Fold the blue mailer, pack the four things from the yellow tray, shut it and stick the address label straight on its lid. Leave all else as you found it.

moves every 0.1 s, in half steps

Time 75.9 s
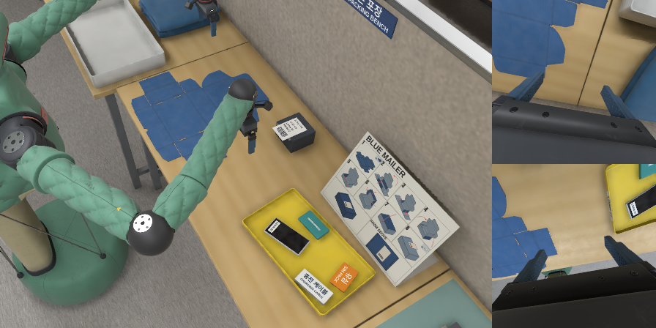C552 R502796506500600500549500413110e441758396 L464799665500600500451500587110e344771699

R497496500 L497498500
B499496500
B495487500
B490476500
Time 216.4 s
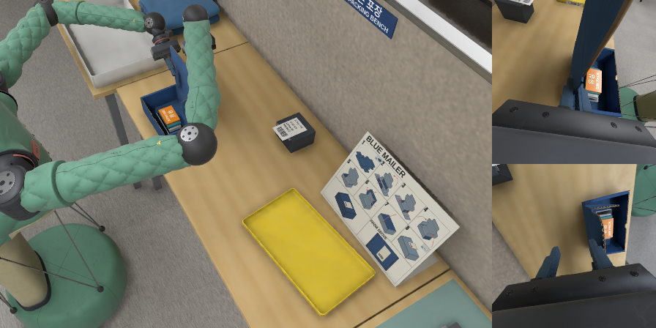C552 R464782581502600502414503448055e468740454 L435812606540562432413502451006e292789676

R442496555
R443502509
R450510474e502504497
R457520467
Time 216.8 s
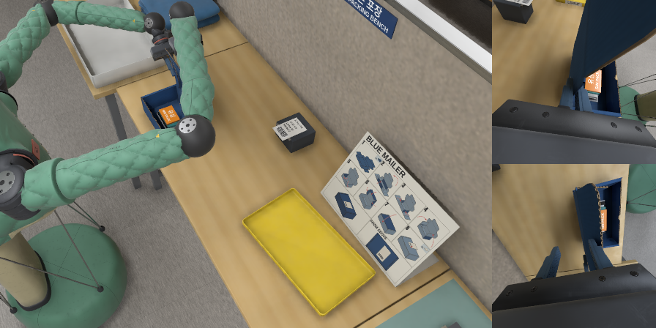C552 R452783586503600502414503449054e467738459 L435812606539562432412503452006e292789676

R462532474
R469542478
R475548483
R480548486498498499500
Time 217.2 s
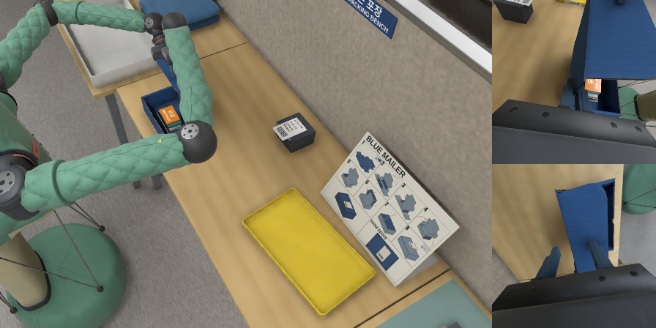C552 R445792582502600502414503449054e468741457 L435812606539562432412503452006e292789676

R488536489
hold
hold
R498502496
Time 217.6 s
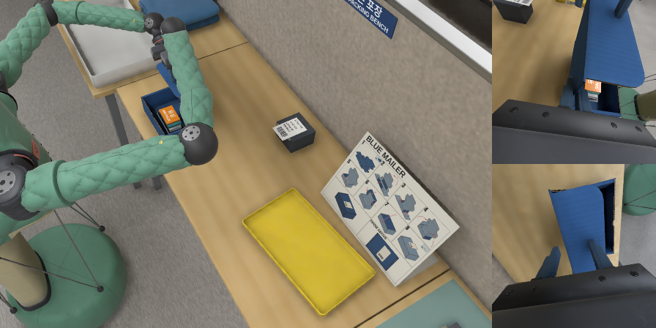C552 R444795581503600501414503448054e468743457 L435812606539562432412503452006e292789676

hold
L500496500499498502510
hold
hold
hold
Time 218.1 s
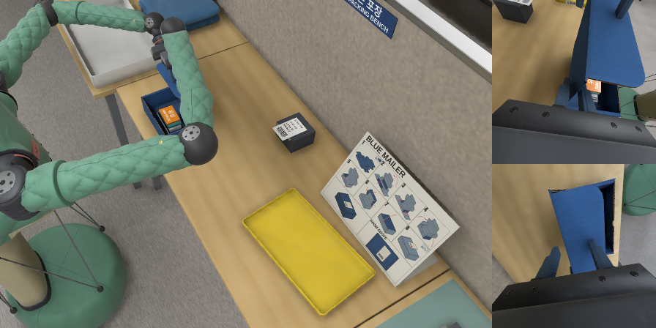C552 R444795581503600501415503448055e468743457 L435812606539562432412503452016e292789676

L493496495501498498518
L483498493503500495500
L472498495505500493511
L465496505
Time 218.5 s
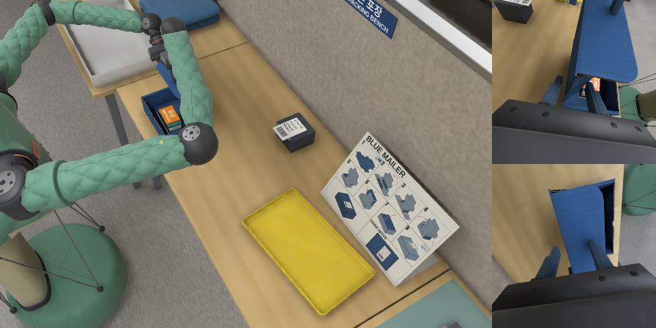C552 R444795581502600501415503448055e468743457 L432813605541562433413506452045e288789676

L457486526
L452474547
L450482550507500505500
L447510534518500513500
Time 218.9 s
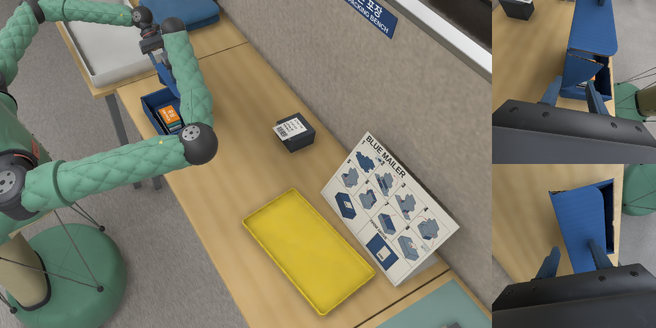C552 R444795581502600501415503448055e468743457 L422810614541564435413506451045e277787677

L451534510527500521540
L457546495530500523540
L468550480533500523540
L478550465533498523528e552490500
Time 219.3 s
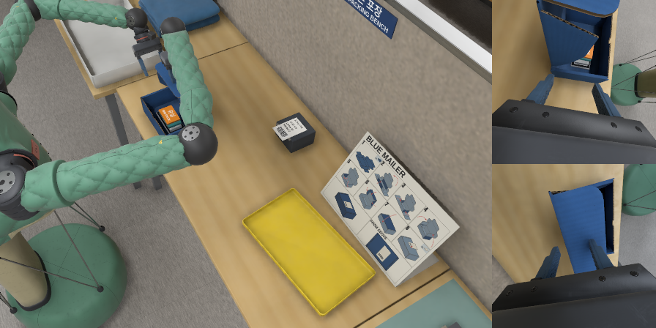C552 R444795581502600501415502448055e468743457 L413818615532579448412503452073e276784677

L489548456532498525500e565488502
L493548451532500525500
L495542462525500517500
L497534480
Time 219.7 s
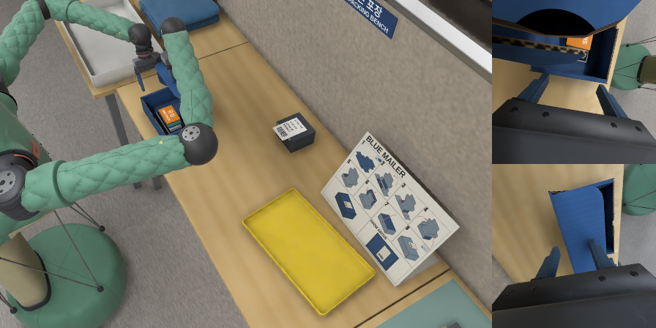C552 R444795581502600501415502448055e468743457 L411829606517593467412499452090e288782677

L496524495
L497518498
R491504491499500504500 L498514499
R479516481495502511500 L500508497
